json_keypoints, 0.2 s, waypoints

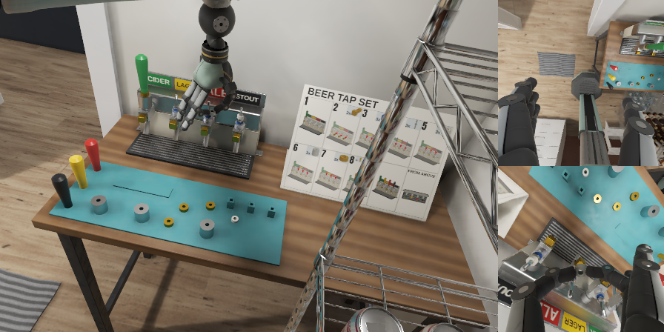R 589 -389 204, -1 0 -100, -70 71 0, 12, tips 0 -16 129, 23 87 141, 0 14 130, -23 78 145. L 536 144 543, 0 0 -100, 0 -100 0, 126, tips 0 76 145, 23 -74 147, 0 -74 147, -23 -74 147. Base. Camera -111 -552 671, 75 5 -66, 17 -98 12
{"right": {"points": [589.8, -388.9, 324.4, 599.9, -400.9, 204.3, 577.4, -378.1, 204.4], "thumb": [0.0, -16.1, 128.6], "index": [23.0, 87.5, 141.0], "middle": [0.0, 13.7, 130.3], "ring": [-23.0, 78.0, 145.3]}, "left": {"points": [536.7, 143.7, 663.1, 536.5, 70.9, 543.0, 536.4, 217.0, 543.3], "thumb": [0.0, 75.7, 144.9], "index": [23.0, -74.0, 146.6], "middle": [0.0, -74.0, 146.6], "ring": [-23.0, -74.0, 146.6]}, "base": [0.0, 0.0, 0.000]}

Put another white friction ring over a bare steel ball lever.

{"right": {"points": [621.6, -368.6, 334.9, 627.4, -376.2, 214.9, 613.4, -362.0, 214.9], "thumb": [0.0, -12.6, 127.3], "index": [23.0, 89.1, 140.3], "middle": [0.0, 8.4, 128.0], "ring": [-23.0, 78.3, 145.2]}, "left": {"points": [537.0, 144.1, 663.0, 536.7, 71.1, 542.9, 536.6, 217.2, 543.1]}, "base": [0.1, 0.0, 0.000]}
